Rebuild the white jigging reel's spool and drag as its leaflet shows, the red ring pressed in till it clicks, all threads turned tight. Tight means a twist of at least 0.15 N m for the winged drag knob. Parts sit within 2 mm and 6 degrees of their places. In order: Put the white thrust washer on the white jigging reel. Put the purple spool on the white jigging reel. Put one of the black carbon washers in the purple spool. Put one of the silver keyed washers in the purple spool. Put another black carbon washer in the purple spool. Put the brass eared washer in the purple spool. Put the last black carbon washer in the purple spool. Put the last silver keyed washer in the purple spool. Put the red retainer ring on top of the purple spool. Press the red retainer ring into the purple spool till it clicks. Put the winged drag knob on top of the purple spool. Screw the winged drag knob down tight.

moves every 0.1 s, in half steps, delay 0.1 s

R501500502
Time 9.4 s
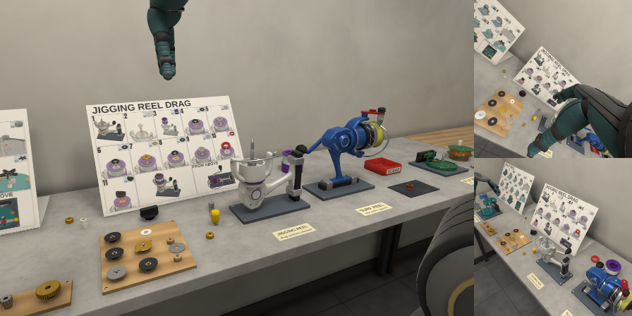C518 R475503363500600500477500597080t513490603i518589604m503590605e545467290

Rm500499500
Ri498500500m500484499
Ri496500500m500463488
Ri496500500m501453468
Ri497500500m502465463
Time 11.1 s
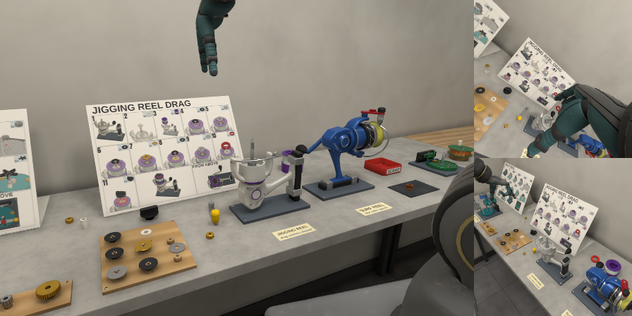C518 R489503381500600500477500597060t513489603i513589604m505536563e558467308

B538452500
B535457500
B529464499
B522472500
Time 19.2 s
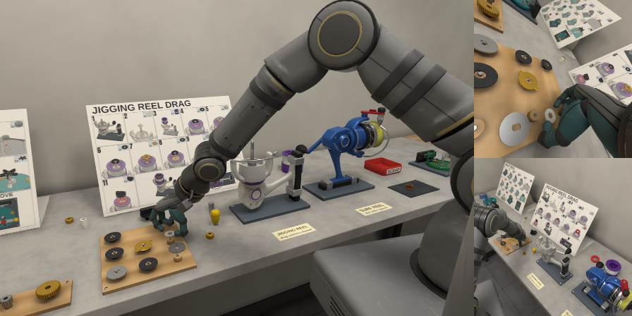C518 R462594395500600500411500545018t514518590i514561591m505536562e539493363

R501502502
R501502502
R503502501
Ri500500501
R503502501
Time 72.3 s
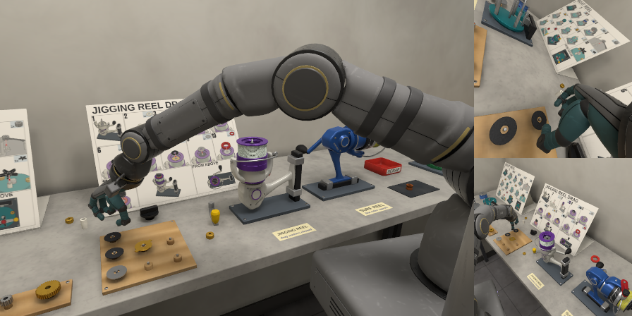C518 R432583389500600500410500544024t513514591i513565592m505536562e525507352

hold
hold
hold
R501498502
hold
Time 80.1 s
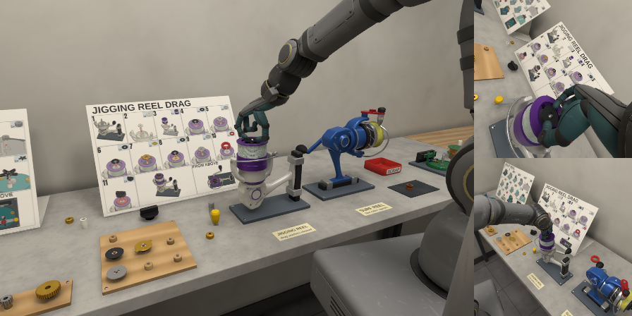C518 R510547422500600500425500566016t514518591i514558592m505537557e572469348

Rt499497500i500503500
Rt499499500i499504500m500500502
Ri499502500m500500504
Rm500500504
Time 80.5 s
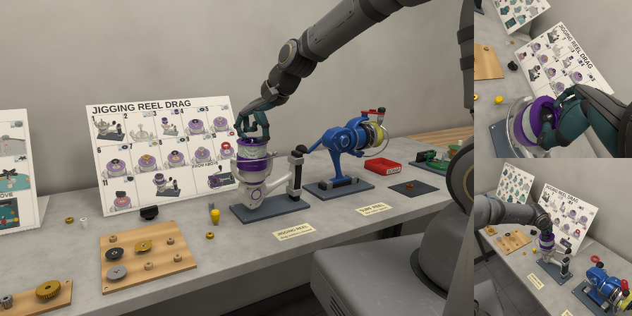C518 R510547422500600500425500566020t514516591i514561592m505537557e572469348

Rm500500503
hold
Rm500500501
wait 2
R500482500500502500500t500497500i500503500
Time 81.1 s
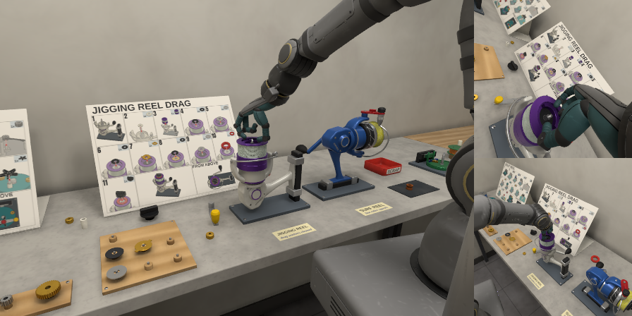C518 R510547422500600500425500566020t513516591i514562592m505536562e572469348

R492466495500504500500
R468452478500508500500
R439454457500508500500
R415468440500508500500
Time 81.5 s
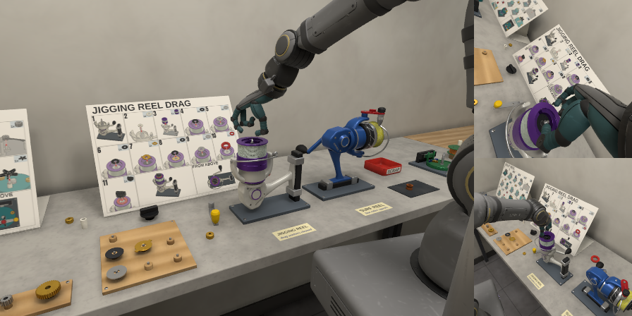C518 R507542420500600500427500568025t513513591i514565592m505536562e573469346

R403490432500508500500
R401520433500510500500
R407546435501510502500
R410566438501510502500
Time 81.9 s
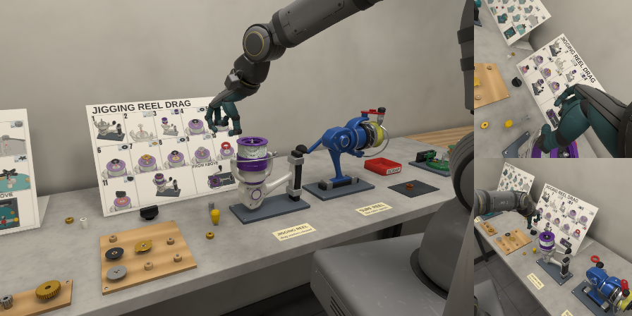C518 R491541409501600500431501572025t513513591i514565592m505536562e569469345

R415576440501510502500
R418580442500510500500
R420582443500508500500
R420582443501508502500e414542477
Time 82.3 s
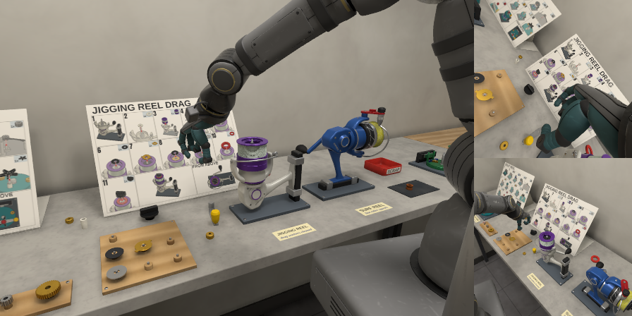C518 R476553399501600500435500576025t513513591i514565592m505536562e558472345

R421582445501508502500e413548469
R421582445501510502500
R421582445501510502500
R429582448501510502500
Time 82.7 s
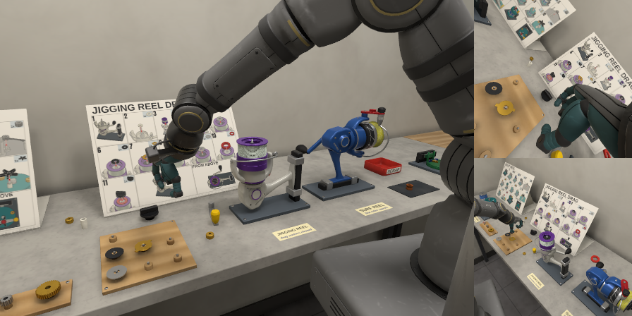C518 R463567389501600500439500579025t513513591i514565592m505536562e544480341

R438578455501508502500
R456570468500508500500
R471560481500508500500
R486544490
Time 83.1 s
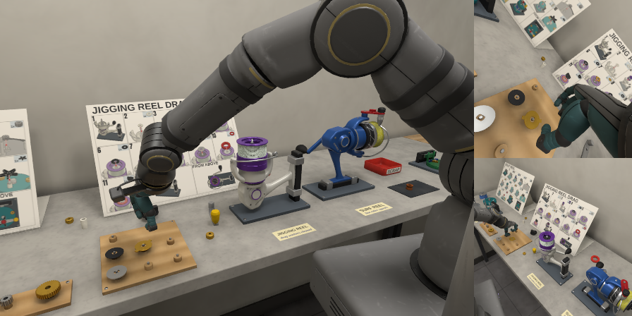C518 R453580382501600501443500582025t513513591i514565592m505536562e532491336

R495528498499506503500
R500514500
hold
R503502501500500500500
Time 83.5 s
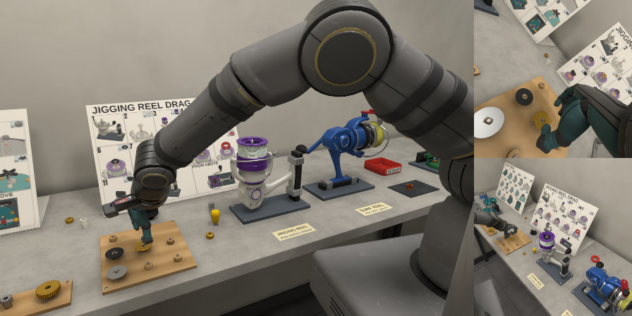C518 R451585381500600500445500584025t513513591i514565592m505536562e529495335

hold
hold
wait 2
R501508502
R503520501
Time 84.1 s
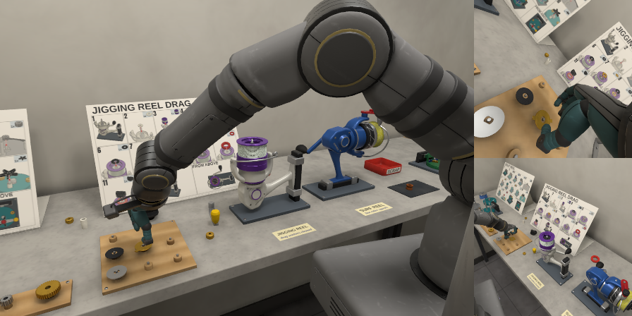C518 R451586381500600500445500584025t513513591i514565592m505536562e528496334

R503528501
R503530501
R501522502
R501516502
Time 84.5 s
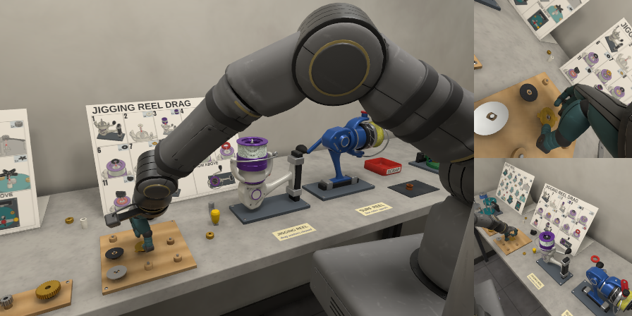C518 R451590381500600500445500584025t513513591i514565592m505536562e527498334

hold
hold
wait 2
Rt500505500i500495500
hold
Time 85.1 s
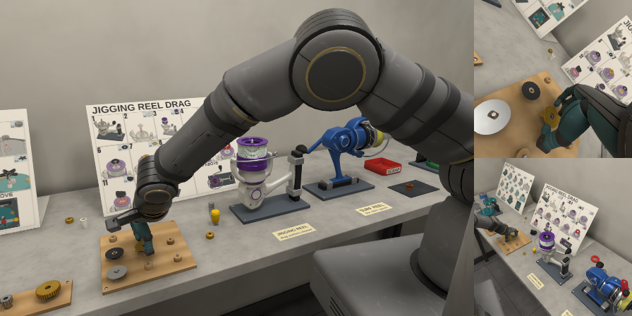C518 R451592381500600500445500584025t513513591i514565592m505536562e526499334

Rt501504500i501495500
Ri501495500
Rt501501500i501495500
Rt500499500i500499500
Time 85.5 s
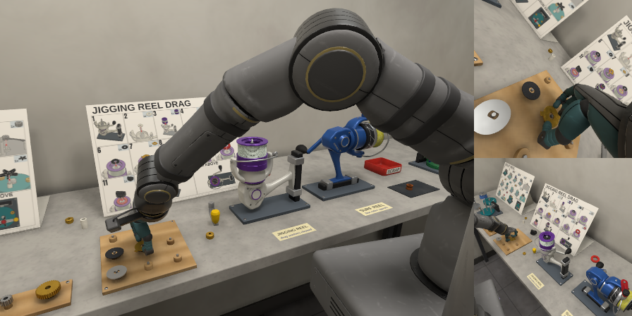C518 R451592381500600500445500584018t514518591i514560592m505536562e526499334

Rt499500499i500498498m500500499
Rm500500498
Rt500503499i500496499m500500497
Rm500500497
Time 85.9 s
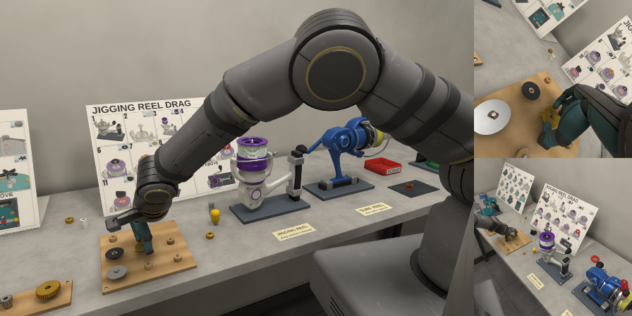C518 R451592381500600500445500584017t514517590i514558591m505536561e526499334

Rm500500497
hold
hold
R503490501
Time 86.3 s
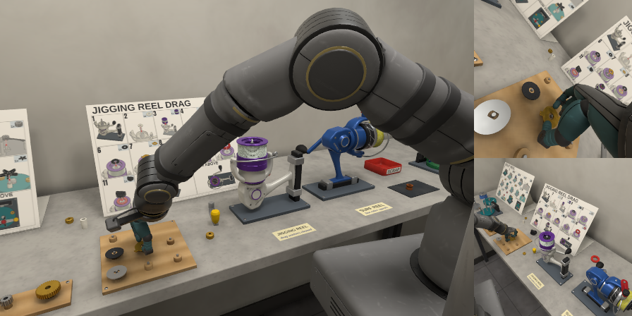C518 R451592381500600500445500584017t514518591i514558592m505536557e526499334

R503478503
R509458507500506500500
R520440514500512500500
R538422526500518500500
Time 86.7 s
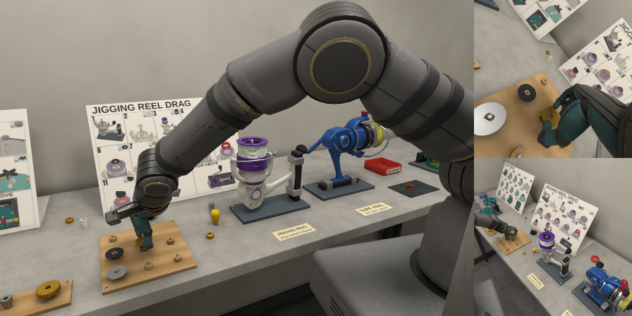C518 R452588382500600500446500584016t514518591i514558592m505536557e527497334

R556410541500520500500
R573406551500522500500
R582404558500524500500
R587406561500526500500
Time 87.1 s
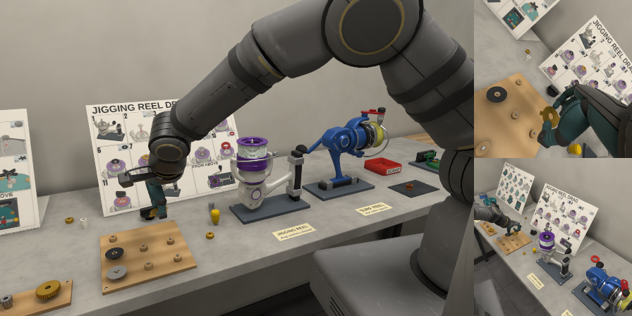C518 R461573388500600500456499590016t514518591i514558592m505536557e534488335

R588406563499526498500
R589406565499524498500
R589406565499524498500
R589406565500524500500
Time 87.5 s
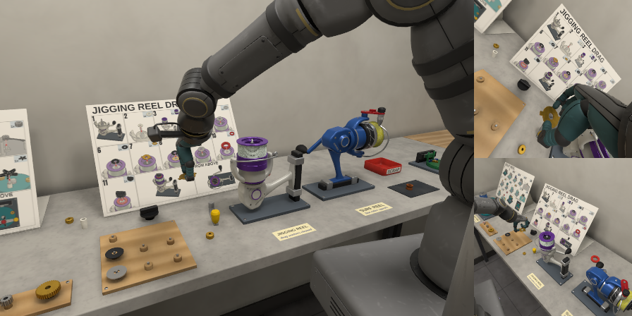C518 R476557399500600500470500595016t514518591i514558592m505536557e546478337

R591410564500524500500
R597426568500524500500
R605444573499524498500
R605466573499524498500
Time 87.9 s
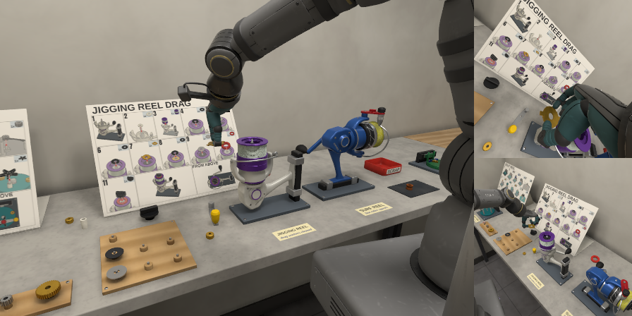C518 R489544408500600500482500598016t514518591i514558592m505536557e557472339

R600482571500526500500
R582502557500526500500
R559514544500524500500
R536522527500518500500
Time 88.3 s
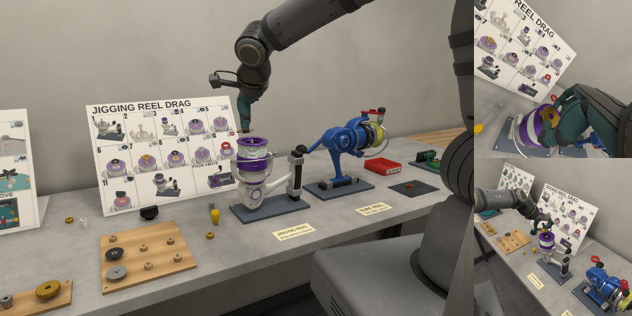C518 R506541420500600500498500600016t514518591i514558592m505536557e563470341

R518520514500514500500
R507514506
R503506501
hold
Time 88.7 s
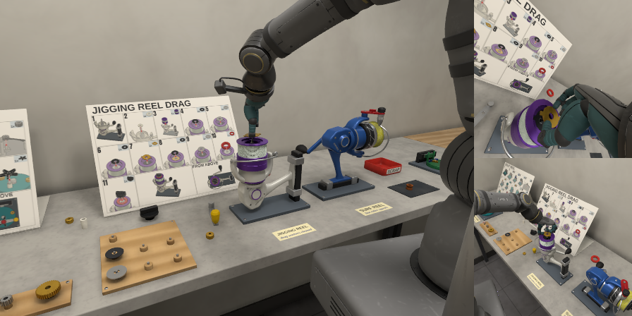C518 R510544423500600500506500600016t514518591i514558592m505536557e562471342

hold
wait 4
Rt498501499i501495498m500501499
hold
hold
